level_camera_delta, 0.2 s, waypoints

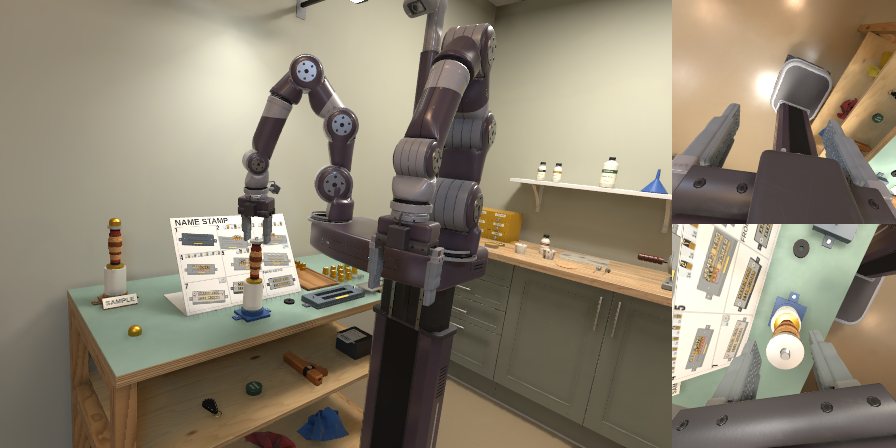R -209 260 1098, 5 99 15, 96 0 -29, 54. L 134 216 630, 1 100 1, -82 0 58, 94. Base. Camera 1363, 2 18 98, 100 -10 0

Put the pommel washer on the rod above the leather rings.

R500500500500500500500 L500500500 B500500500
